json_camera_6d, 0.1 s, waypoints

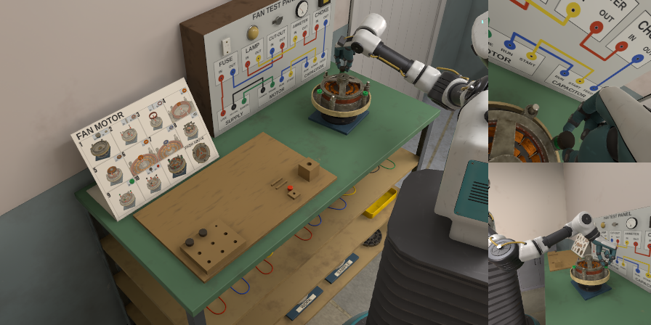R 353 -341 1763, 4 74 67, -47 -58 66, 5, tips 6 33 123, 17 63 125, 6 44 69, -10 40 61, -20 40 55. Base. Camera 1098, -4 -74 -67
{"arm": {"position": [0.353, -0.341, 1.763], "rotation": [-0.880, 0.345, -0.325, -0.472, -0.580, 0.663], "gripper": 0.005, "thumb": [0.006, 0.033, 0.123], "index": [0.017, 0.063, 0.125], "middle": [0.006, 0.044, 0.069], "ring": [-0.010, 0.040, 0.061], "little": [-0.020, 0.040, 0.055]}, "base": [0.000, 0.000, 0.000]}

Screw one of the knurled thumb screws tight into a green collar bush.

{"arm": {"position": [0.355, -0.341, 1.763], "rotation": [-0.998, 0.064, -0.011, -0.051, -0.671, 0.740], "gripper": 0.000, "thumb": [0.023, 0.061, 0.111], "index": [0.020, 0.038, 0.114], "middle": [0.006, 0.044, 0.066], "ring": [-0.010, 0.040, 0.058], "little": [-0.020, 0.040, 0.053]}, "base": [0.000, 0.000, -0.001]}
